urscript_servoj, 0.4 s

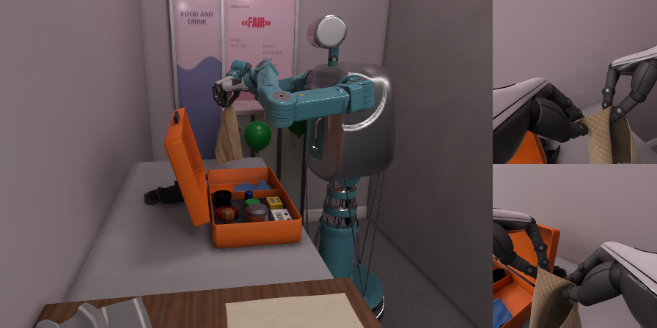R joints 71 52 -43 120 76 -63 57, 498 -115 1104, -4 62 -78, 97 22 13, 0, tips 15 39 125, 21 49 125, 4 48 126. L joints 92 22 -69 120 41 -83 100, 492 -53 1114, 19 -53 -83, -97 0 -23, 0, tips 15 -38 125, 22 -49 125, 5 -47 125. Torso joints 277. Base. Camera 620 1407 1340, -13 -94 -31, -99 14 0
servoj([1.2370, 0.9131, -0.7516, 2.0938, 1.3324, -1.1002, 1.0018]) # right
rq_move(255) # right
set_thumb([0.015, 0.039, 0.125]) # right
set_index([0.021, 0.049, 0.125]) # right
set_middle([0.004, 0.048, 0.126]) # right
servoj([1.5981, 0.3785, -1.2042, 2.1019, 0.7093, -1.4432, 1.7367]) # left
rq_move(255) # left
set_thumb([0.015, -0.038, 0.125]) # left
set_index([0.022, -0.049, 0.125]) # left
set_middle([0.005, -0.047, 0.125]) # left
set_torso([0.277])
set_base([0.000, 0.000, 0.0000])

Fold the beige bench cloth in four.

servoj([1.1082, 0.8857, -0.7333, 2.1849, 1.1012, -0.9624, 1.2755]) # right
set_thumb([0.016, 0.052, 0.120]) # right
set_index([0.020, 0.041, 0.122]) # right
set_middle([0.004, 0.044, 0.124]) # right
servoj([1.7434, 0.3312, -1.2278, 2.0373, 0.8185, -1.5911, 1.6570]) # left
set_thumb([0.016, -0.052, 0.120]) # left
set_index([0.020, -0.040, 0.121]) # left
set_middle([0.005, -0.043, 0.123]) # left
set_base([0.000, 0.000, -0.0001])
